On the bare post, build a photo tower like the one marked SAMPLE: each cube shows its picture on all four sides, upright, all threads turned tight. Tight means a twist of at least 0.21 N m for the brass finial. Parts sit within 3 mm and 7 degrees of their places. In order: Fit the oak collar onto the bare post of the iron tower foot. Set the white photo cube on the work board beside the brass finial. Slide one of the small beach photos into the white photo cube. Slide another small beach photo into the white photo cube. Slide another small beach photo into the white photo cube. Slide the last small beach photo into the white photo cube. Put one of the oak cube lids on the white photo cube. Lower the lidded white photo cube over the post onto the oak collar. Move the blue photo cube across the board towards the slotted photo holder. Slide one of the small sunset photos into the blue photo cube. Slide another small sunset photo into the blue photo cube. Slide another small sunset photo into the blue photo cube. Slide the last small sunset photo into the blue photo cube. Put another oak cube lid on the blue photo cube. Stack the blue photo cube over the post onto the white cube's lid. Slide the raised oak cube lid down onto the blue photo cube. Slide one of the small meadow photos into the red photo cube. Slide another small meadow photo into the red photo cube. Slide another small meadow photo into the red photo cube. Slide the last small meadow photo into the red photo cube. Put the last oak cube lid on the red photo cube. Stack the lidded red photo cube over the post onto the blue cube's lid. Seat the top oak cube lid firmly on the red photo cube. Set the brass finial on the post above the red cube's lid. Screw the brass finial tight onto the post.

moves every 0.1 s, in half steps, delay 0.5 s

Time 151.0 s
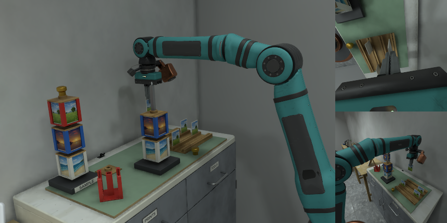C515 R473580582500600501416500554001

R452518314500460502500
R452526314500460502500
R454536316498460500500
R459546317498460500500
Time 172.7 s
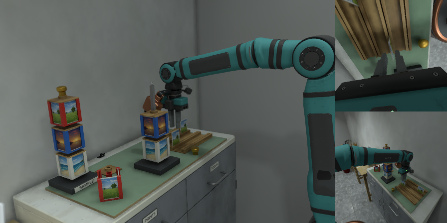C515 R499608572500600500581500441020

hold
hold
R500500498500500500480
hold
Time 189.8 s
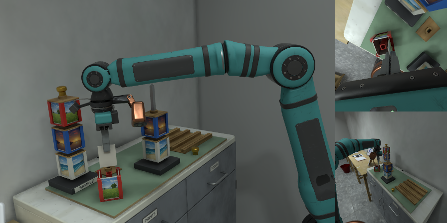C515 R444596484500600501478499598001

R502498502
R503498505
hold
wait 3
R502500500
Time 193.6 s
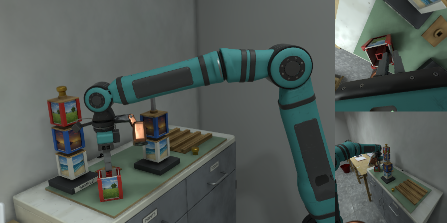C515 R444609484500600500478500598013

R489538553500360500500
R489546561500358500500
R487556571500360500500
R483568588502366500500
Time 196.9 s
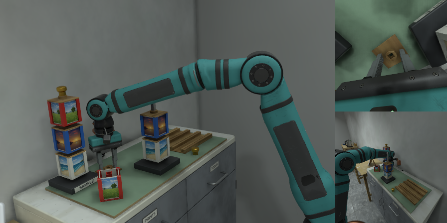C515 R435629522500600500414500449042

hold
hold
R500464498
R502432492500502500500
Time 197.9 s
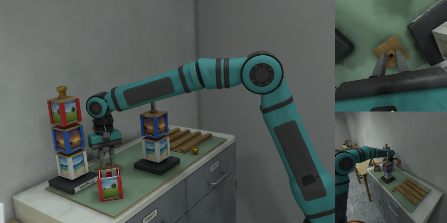C515 R435625521500600500414500450026

R537466346500570500500
R535486358498564500500
R529502384498552500500
R523508413498540500500
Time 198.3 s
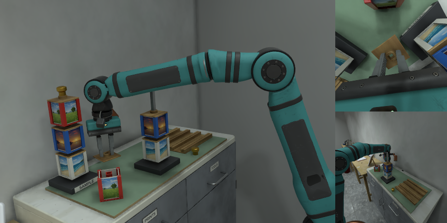C515 R438609508500600500405500469026

R516508446
hold
R504500491
hold
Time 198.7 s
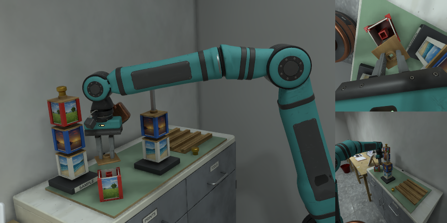C515 R444604486500600501400499504026

R502496500500502500500
hold
hold
R502498500
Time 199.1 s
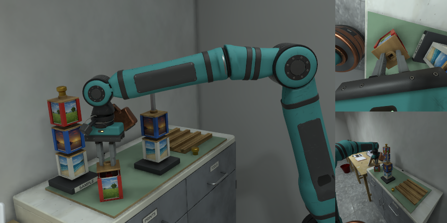C515 R446605477500600500401500517026

R502500500
R502508500
R502518500
R502526500
R502528500
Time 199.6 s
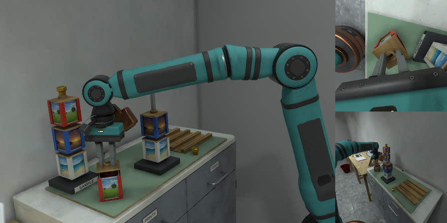C515 R446605477500600500402500518026

hold
R502510500498500500516
hold
hold
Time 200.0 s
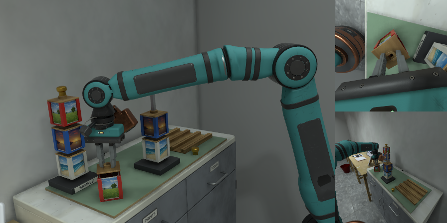C515 R446607476500600500402500518026

hold
hold
hold
hold
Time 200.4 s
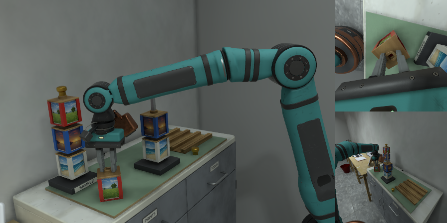C515 R446610476500600500402500518038

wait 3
R503468503
R503442503498498502500
R501428504491494502500
R501436506481488504540
R497466512466478505540
R496496518452470504540
R495516522442462504522
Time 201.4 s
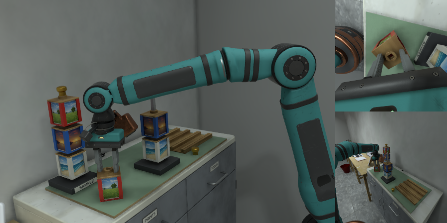C515 R446610476500600499402500518042

R497526524438460501500
R499528522439462499500
R500524520445466498500
R501518516454472496500
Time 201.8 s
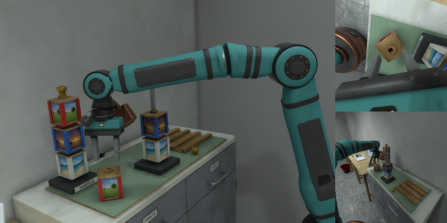C515 R446601477499600492401500513064

R501512513466478497500
R503506507478486497500
hold
hold
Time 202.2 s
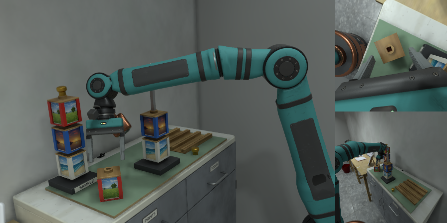C515 R445604480503593463400501493086

hold
hold
hold
hold
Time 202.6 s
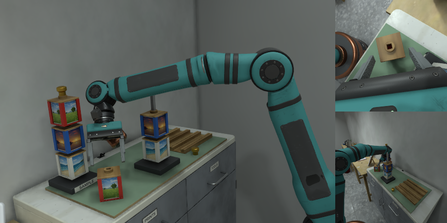C515 R444607482511583445402500480086

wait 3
R500522498
R500544498
R500560498
R502558500
R502540500
hold
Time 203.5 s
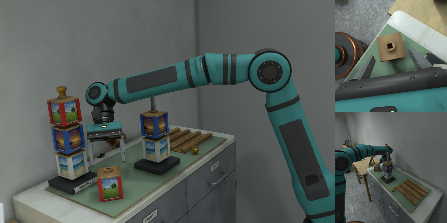C515 R445607483512582444402500479086

hold
R502500500500502500460
R502498500500502500460
R502498500500500500460
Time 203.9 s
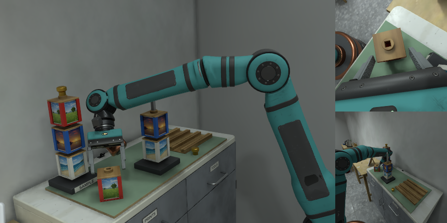C515 R444614482512582444402500479086

R502496500500500500490
R502496500500500500490
R502496498500500500490
hold
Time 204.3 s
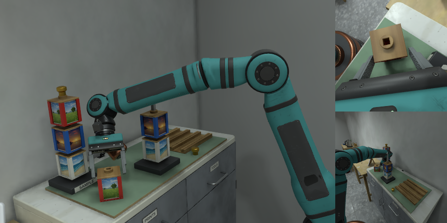C515 R444617482512582444402500479081

hold
hold
hold
R503464503
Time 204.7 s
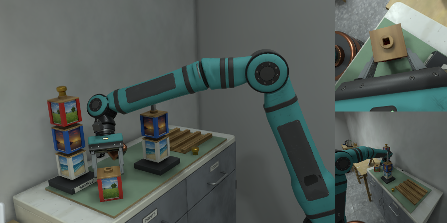C515 R444617482512582444402500480071

R507430506
R521386517500502500500
R537358528
R548342541500504500500
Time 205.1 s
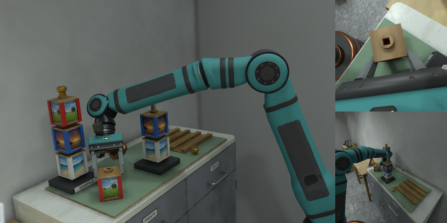C515 R445617482512582444402500479071

R557334549500506500500
R562336554500508500500
R564336555498510500500
R566338557498512500500
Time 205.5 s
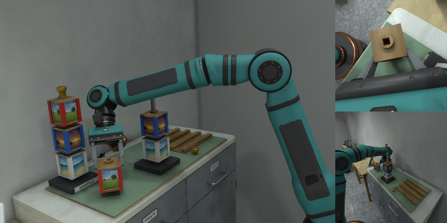C515 R446608483512582444402500480071

R565338559498516500500
R564340563500524500500
R566344565500532500500
R566348572500546500500
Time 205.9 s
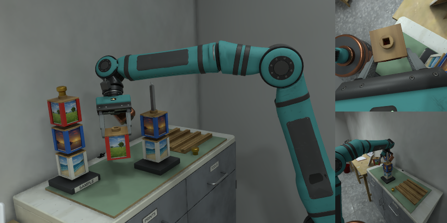C515 R454583491510582444401500483071

R567356578500558500500
R567366588500570500500
R571382599500578500500
R569418607500576500500
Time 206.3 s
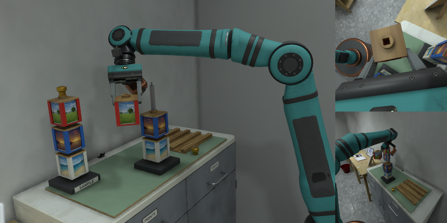C515 R463560500504582443400500492071

R569454607500568502500
R556494590500550502500
R543516566500534500500
R527520538
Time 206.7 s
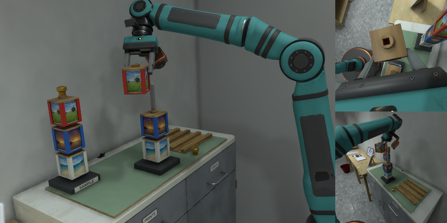C515 R472538512488582444402500522071

R512514519
hold
hold
hold
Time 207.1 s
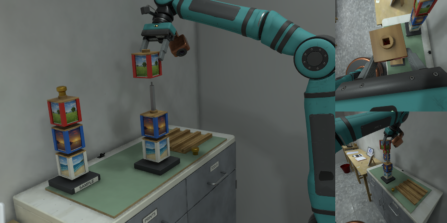C515 R482531528469582451416500553071

hold
hold
hold
R503498497
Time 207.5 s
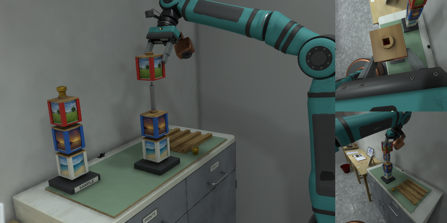C515 R484534532467582453419500558071

hold
hold
R503496497
hold
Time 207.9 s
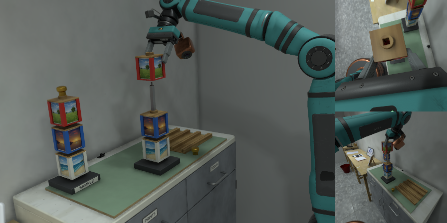C515 R484534532467582453419500558071

hold
R502510498500500502500
R502524498
R502534498
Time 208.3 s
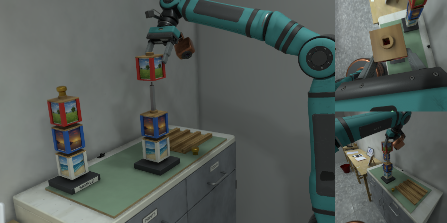C515 R484534531467582453419500558071

R503538497
R503542497
R500552498
R500570498
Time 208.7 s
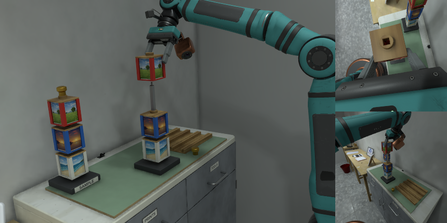C515 R484535531467582453419500558071

R500586498
R502584498
R503572497
R503554497
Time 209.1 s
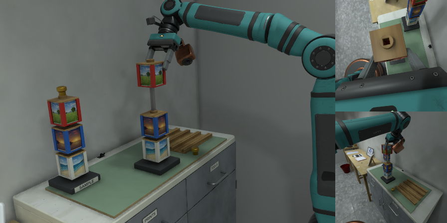C515 R484541531466582453419499558071

R503542497
R502534498
R502528498
R502520498
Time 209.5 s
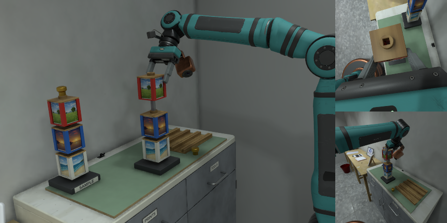C515 R484553531466582453419500558071

R503512497500500498515
hold
R503500497500500500500
hold
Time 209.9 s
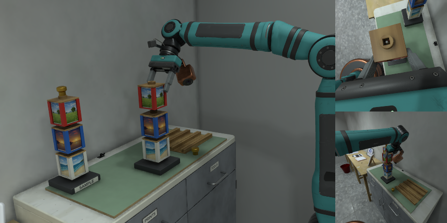C515 R484560531466582453419500558071

hold
hold
hold
hold
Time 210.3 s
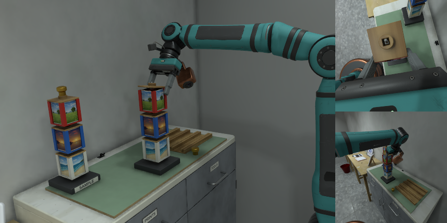C515 R484562531466582453419500559071

hold
hold
hold
hold
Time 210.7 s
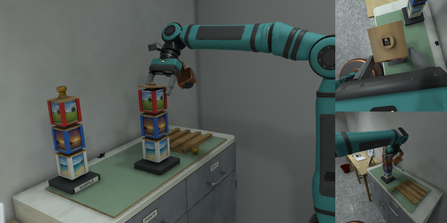C515 R484562531466582453419500558086

hold
R497488493495500503500
R494478489491500506500
R491470484486500509500
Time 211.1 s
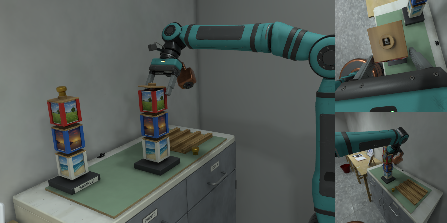C515 R484562531466582453419500558086

R491466484485500511500
R491468484485500511500
R493470484487500512500
R494478489490500508500
hold
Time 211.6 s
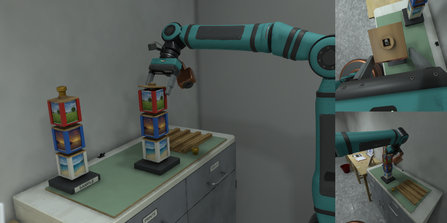C515 R484561531466581452419500558086

hold
R500496498498500502460
R503496497500500500460
R503498497500500500460
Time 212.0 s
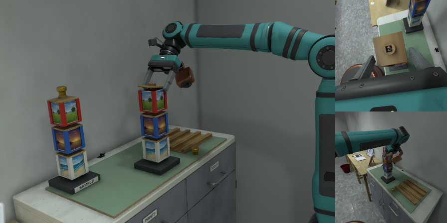C515 R482557529462575446419500558086

R503498497500500500490
R502498498502500500490
R502498498507500495490
R502496498515500489500
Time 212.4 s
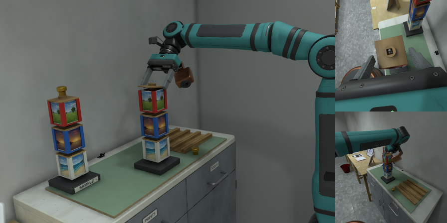C515 R482556528460573444419500558078

R502496498522500484500
R502496498524500483500
hold
R502494498512500492500
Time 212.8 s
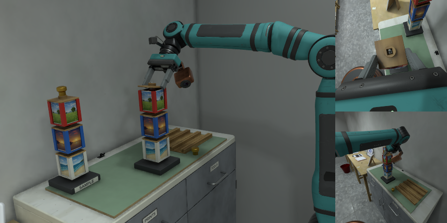C515 R482556528460572444419500558070

hold
hold
hold
hold
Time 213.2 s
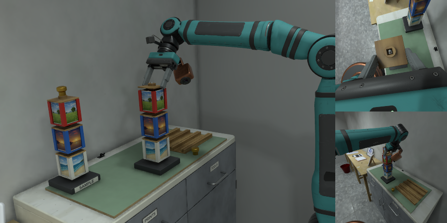C515 R482556528465580451419500558070

R502506498
R502512498
hold
R503506497500500500516
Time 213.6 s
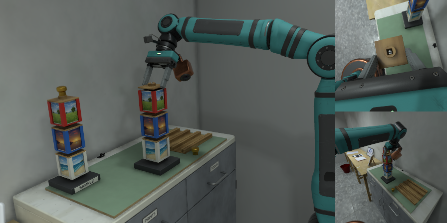C515 R482555528467583455419500558070

hold
hold
R500498498
hold
hold
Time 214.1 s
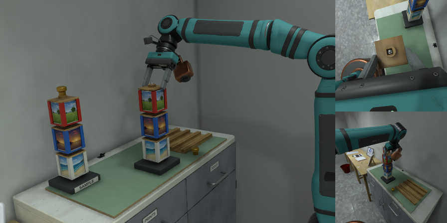C515 R482557528467583455419500558070

hold
R514472513
R525448526500498500500
R539438539500496500500
R548454541502488498460
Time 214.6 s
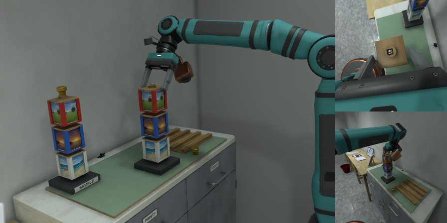C515 R482557528468583455419500558086

R562504544507472495460
R574558547514454493466
R580610548518438492500
R580640546524424491500
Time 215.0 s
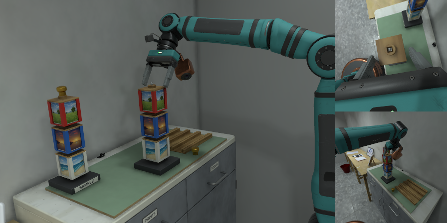C515 R483553530468583455419500558086

R578656539530416492500
R576662535534410493500
R573662532537406498500
R569660531540404503500
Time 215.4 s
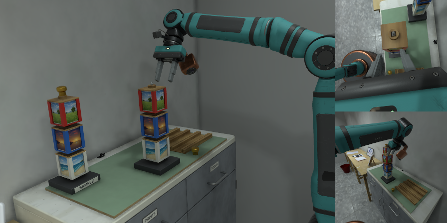C515 R492554537476585454411499546044

R563658530541402507500
R560654527542404513500
R552646525539408517500
R546632522535416520500
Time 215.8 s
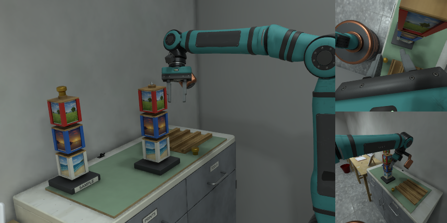C515 R503577544497592461400499505044

R537606516527430518500
R528580512521446515500
R517550506514466511500
hold
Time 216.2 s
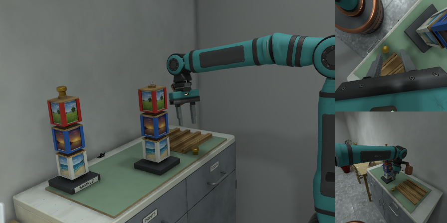C515 R512601548507598482410499456044

hold
hold
R500498500500500500500
hold
